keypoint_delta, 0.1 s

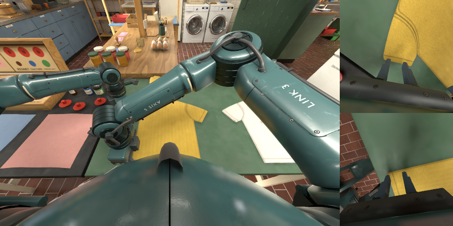R -141 421 152, 0 100 0, 0 0 100, 32. L -209 421 358, 0 100 0, 56 0 -83, 32. Base. Head 0 50. Camera 456, 0 77 64, 100 0 0

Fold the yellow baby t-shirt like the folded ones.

R500511503 L500512500 B500500500
